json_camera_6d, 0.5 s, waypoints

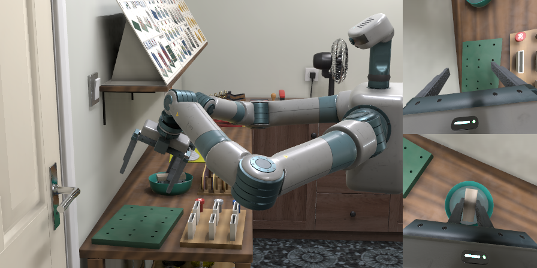R -104 139 2028, -41 90 12, -18 -21 96, 33. L -151 122 1696, -38 78 50, 91 40 8, 128. Base. Camera 1446, -1 -98 -22
{"right": {"position": [-0.104, 0.139, 2.028], "rotation": [-0.893, -0.373, -0.250, -0.180, -0.214, 0.960], "gripper": 0.033}, "left": {"position": [-0.151, 0.122, 1.696], "rotation": [0.138, -0.492, 0.860, 0.915, 0.396, 0.079], "gripper": 0.128}, "base": [0.000, 0.000, 0.000]}

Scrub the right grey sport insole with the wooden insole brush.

{"right": {"position": [-0.103, 0.130, 2.026], "rotation": [-0.894, -0.372, -0.250, -0.179, -0.215, 0.960], "gripper": 0.000}, "left": {"position": [-0.151, 0.122, 1.696], "rotation": [0.138, -0.492, 0.860, 0.915, 0.397, 0.080], "gripper": 0.128}, "base": [0.000, 0.000, 0.000]}
